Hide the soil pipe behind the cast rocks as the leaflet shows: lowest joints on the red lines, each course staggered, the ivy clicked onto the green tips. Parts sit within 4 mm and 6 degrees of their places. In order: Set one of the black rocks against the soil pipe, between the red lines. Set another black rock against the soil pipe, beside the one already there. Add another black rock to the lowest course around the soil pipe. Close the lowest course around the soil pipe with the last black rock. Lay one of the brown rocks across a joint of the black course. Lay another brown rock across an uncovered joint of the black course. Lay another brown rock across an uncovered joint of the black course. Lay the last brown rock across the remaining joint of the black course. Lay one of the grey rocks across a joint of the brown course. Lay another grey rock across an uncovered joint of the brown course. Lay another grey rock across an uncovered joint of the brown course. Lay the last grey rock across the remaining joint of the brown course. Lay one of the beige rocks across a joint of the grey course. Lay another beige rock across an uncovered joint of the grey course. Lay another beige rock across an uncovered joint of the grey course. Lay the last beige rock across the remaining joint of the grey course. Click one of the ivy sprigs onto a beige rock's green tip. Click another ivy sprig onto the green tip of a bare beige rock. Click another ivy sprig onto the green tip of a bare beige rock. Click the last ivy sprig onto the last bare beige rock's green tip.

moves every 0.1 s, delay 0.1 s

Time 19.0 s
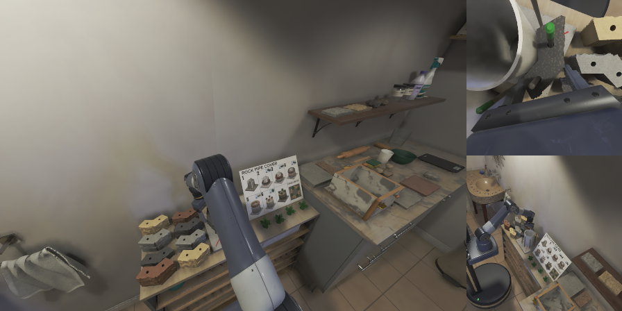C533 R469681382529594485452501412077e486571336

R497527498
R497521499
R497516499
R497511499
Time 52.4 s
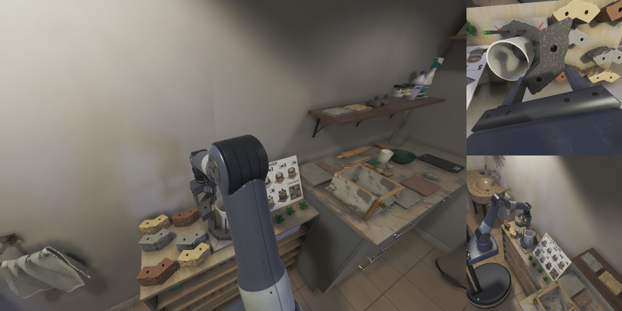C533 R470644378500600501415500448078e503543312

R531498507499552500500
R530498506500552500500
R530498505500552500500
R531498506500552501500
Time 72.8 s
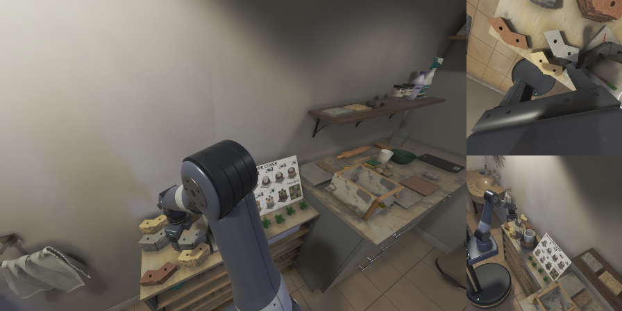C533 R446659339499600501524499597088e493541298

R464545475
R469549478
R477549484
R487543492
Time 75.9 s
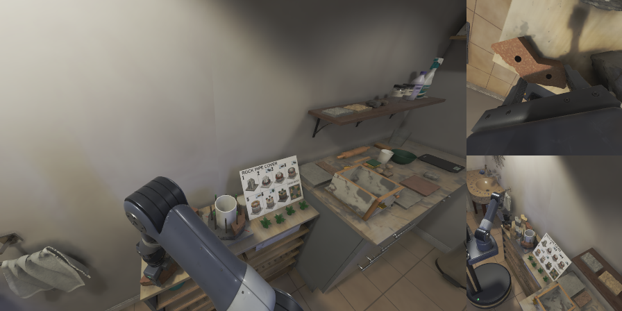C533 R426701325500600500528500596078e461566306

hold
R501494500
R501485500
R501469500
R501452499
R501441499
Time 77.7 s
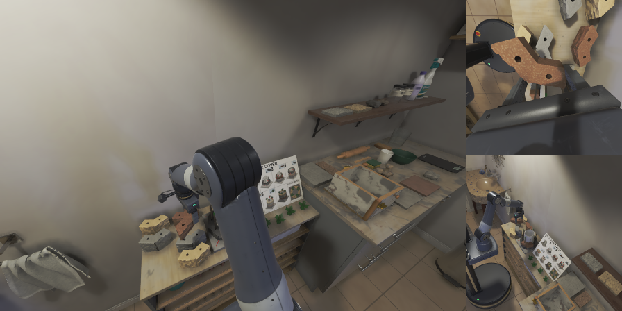C533 R456647362500600500429501570078e499541305

R541498550500460500500
R542498551500459500500
R542499551500459499500
R540499547501461499500
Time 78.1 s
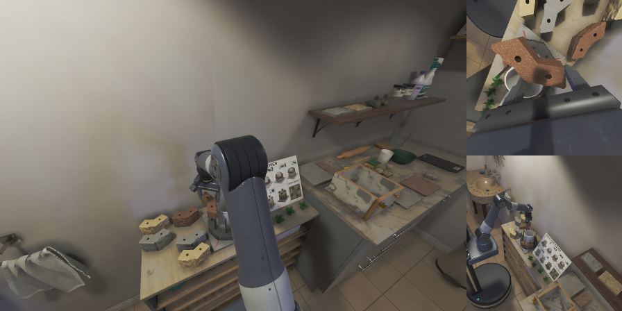C533 R474647384499600500401500516078e504546317

R537498544501462500500
R530498536500468500500
R519499523500478499500
R510499511500488499500
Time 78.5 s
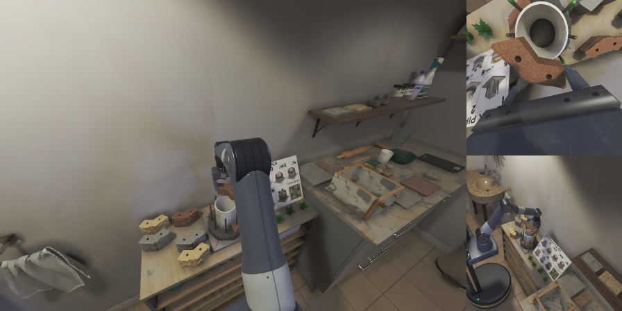C533 R489647403499600500408499462078e509553328

R504500503
hold
R499500499
R500499499
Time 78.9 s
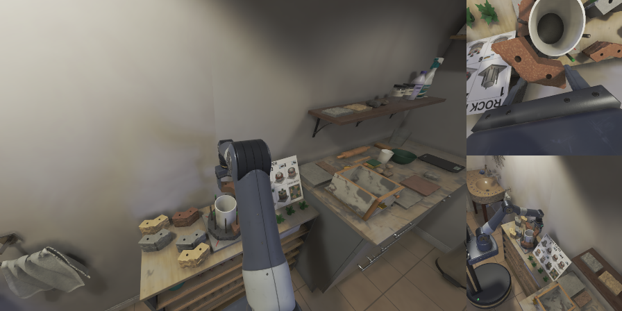C533 R492648406500600500412500452078e510555330

hold
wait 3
R500498499
R500498498
hold
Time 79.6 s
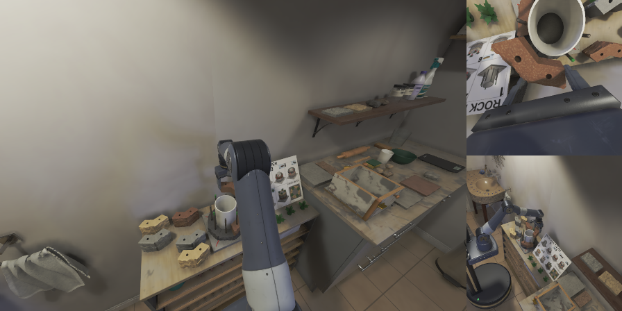C533 R491648406500600500412500452078e510555330

R500498499
hold
hold
R501501499
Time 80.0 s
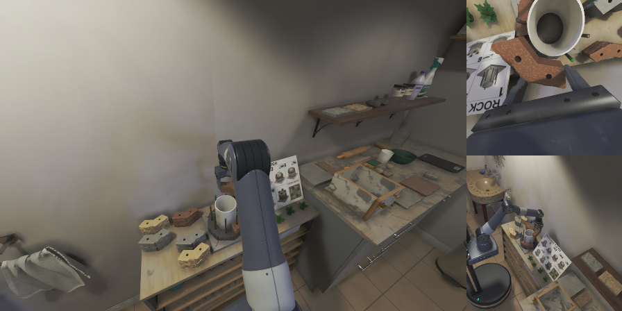C533 R491648406500600500412500452078e510555330

R501505500
R501510500
R501513500
R501514499500501500500
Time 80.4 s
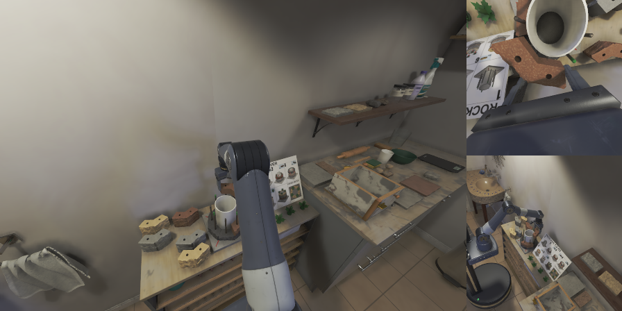C533 R491652406500600500412500452078e510556332

R501514499
R501516499
R501520500
R501526500
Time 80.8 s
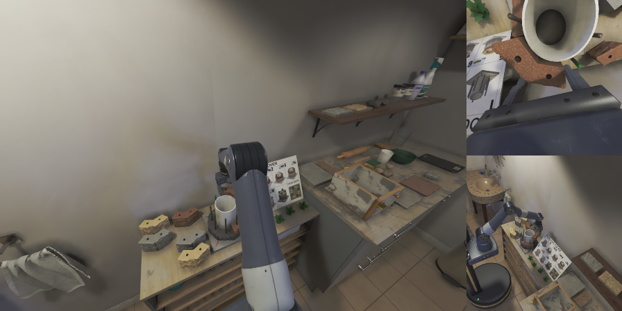C533 R491660407500600500412500453078e509558334

R501530500
R501532500501500499500
R501528500
R501517500497499498500
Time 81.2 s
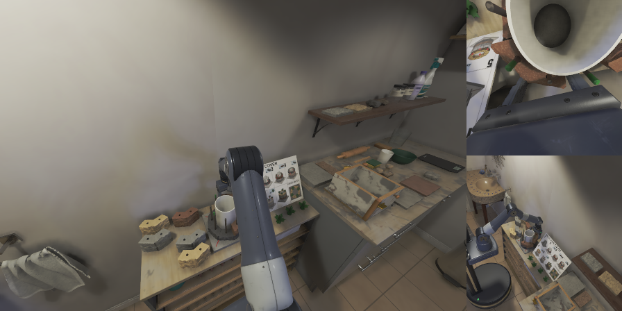C533 R491674407500600500412500453078e508564339

R501507500493499496500
R501502500492499494500
R501503501492498495500
R501507501495498497500
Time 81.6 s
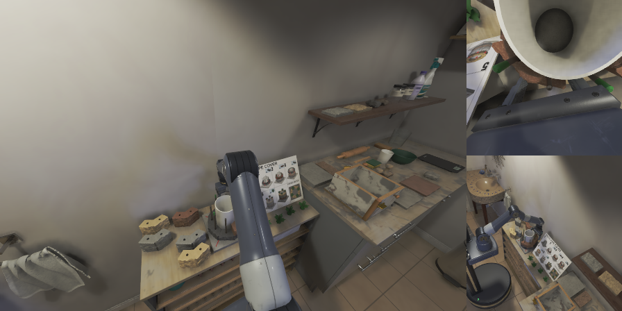C533 R491678407506599490412500452078e506571344

R501511501
R501510501
R501506501
hold
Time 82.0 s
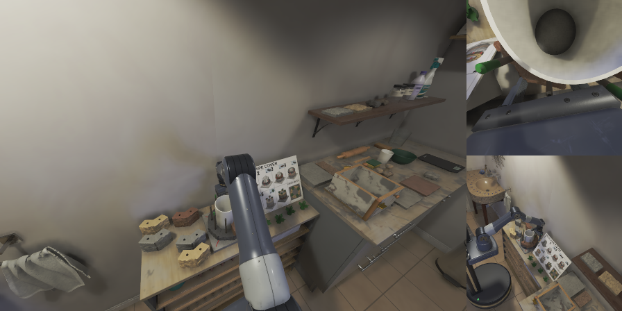C533 R491683407508599486413500451077e505575347

R501499501
hold
hold
R501499500500500500514
R500499500500500500511
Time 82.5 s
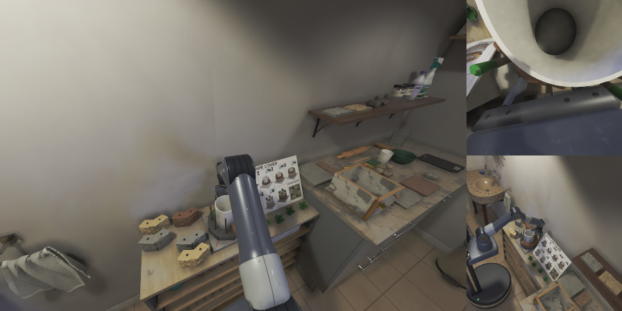C533 R491683407508599486413500451079e505576347

R500499498
hold
hold
hold
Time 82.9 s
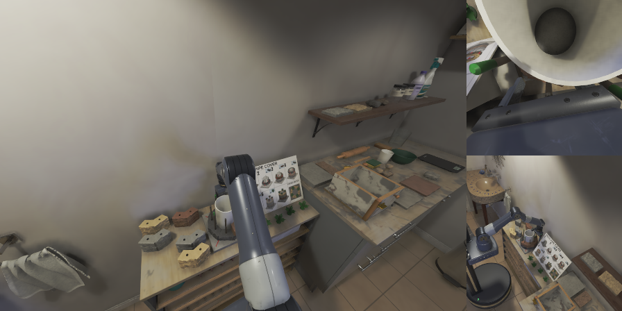C533 R491683406508599486413500451088e505576347

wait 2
R501491499
R501479499
R501463499
R500451499
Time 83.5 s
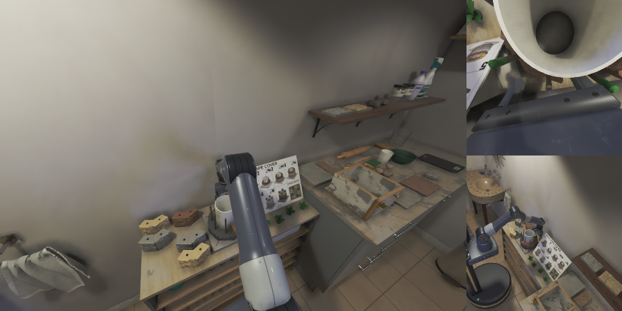C533 R491677406508599486413500451088e505574346

R500445499
R500447499
R500460499500499500500
R498475498500497500500
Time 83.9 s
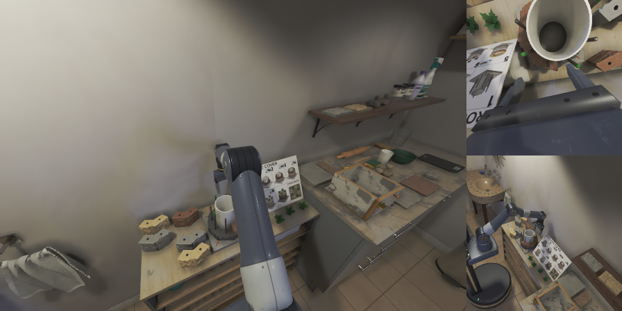C533 R491654406508599487413500451088e507564339

R490488496501488500500
R480497493501477501500
R466500489501465502500
R454499486502454503500
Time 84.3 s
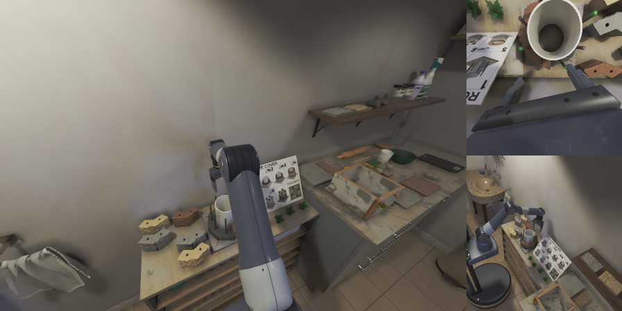C533 R485650404510599490428500430088e505561336

R448499483502449503500
R445500482502447503500
R444503482501448504500
R445507482500449504500
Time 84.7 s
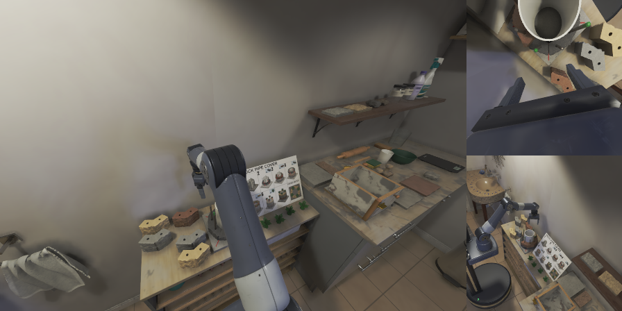C533 R461650397509600500498500400088e495558329

R446517482499450504500
R448528483498452503500
R455540485498456503500
R464546487498462503500
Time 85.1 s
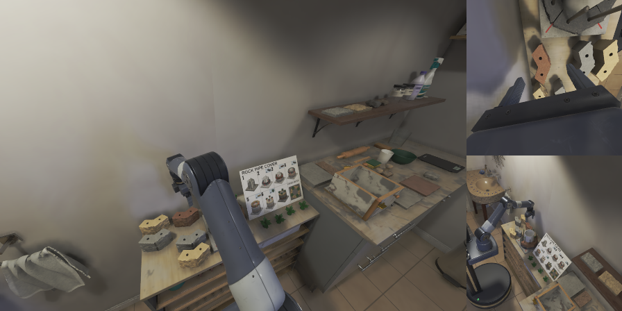C533 R437660390503600502567499426088e484563328

R476546491499473502500
R487541495500484501500
R496529498500493501500
R500517499
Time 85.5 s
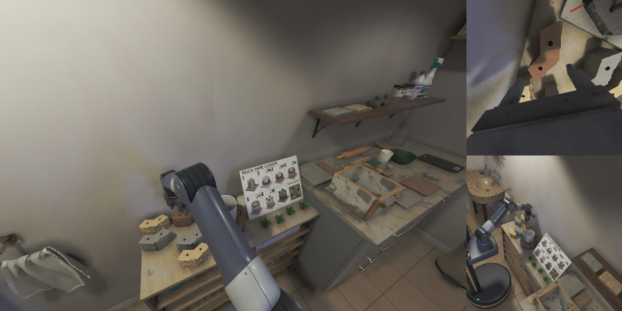C533 R428680386501600500589500454088e475574331

R501508500
R501502500
hold
hold
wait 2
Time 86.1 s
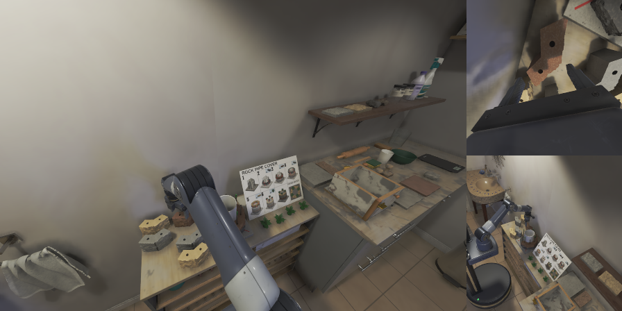C533 R428683386500600500589500455088e474577332

R502499500
hold
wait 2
R501503500
R501509500
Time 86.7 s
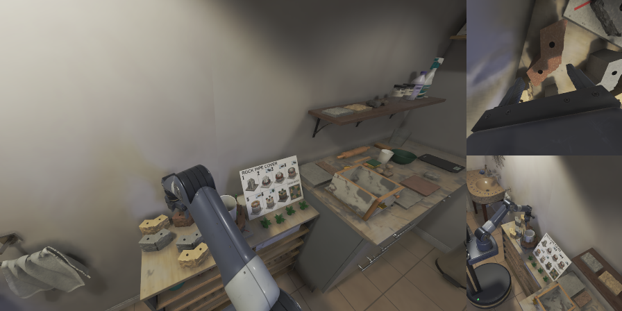C533 R428683387500600500589500454088e474577332

R501515500
R501518500
R501515500
R502510499
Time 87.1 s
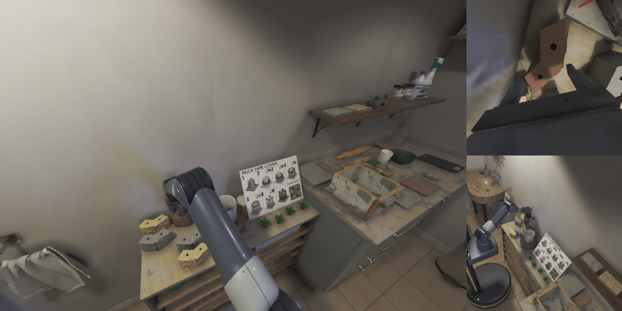C533 R428689387500600500589500454088e473581334

R501504499
hold
hold
hold
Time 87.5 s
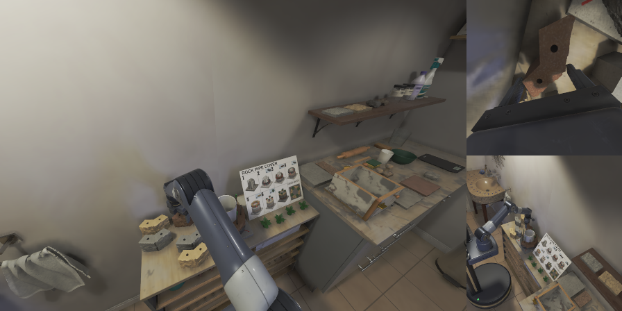C533 R428692387500600500589500454088e472582335

R501499500500500500472
hold
hold
R501499500
hold
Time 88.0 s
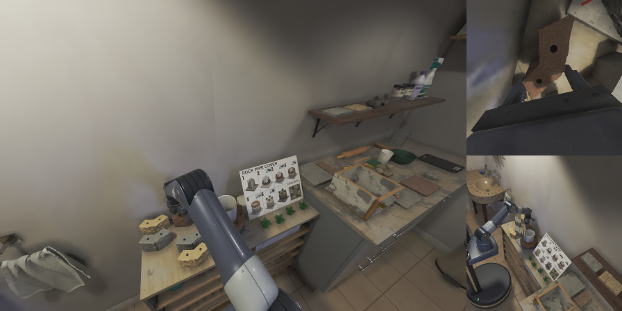C533 R428692387500600500589500454078e472582335

hold
R501495499
R501487499
R501471500
R501455500
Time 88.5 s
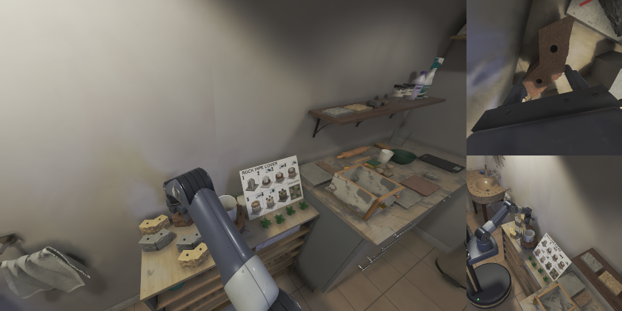C533 R428689386500600500589500454078e473581334

R503443499500501500500
R505439498500503500500
R514441495500509500500
R526446490500517500500
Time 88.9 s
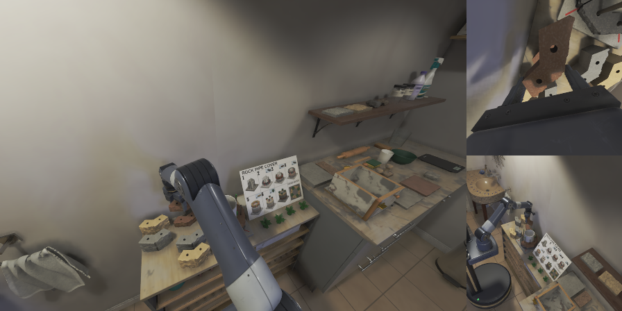C533 R429665386499600500587501451078e477569329

R540456485500525500500
R551471481500531500500
R558485479499533499500
R561493477499532499500
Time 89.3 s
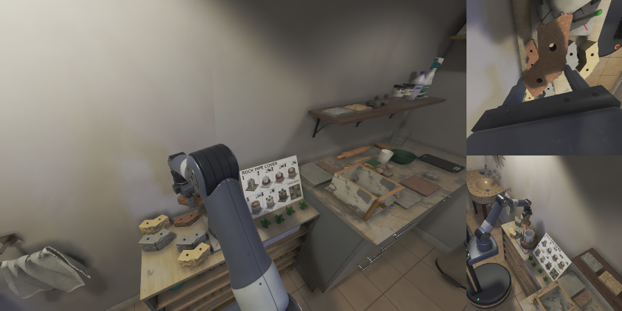C533 R447649380499600501561501421077e490553319

R558498478500525499500
R554499479500517499500
R543499483500509499500
R530498489
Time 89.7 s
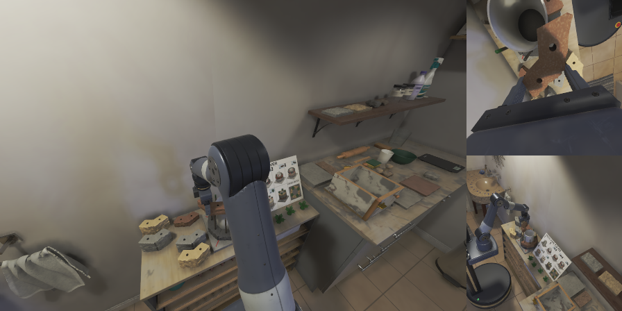C533 R471649371499600500532500405077e503542310

R516499494
R506500498
R501501499
hold
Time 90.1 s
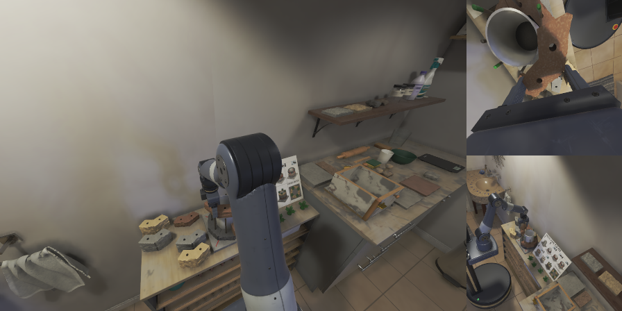C533 R477649369500600500531500405077e507540307

hold
hold
R501502499500502500500
R501506499500504500500
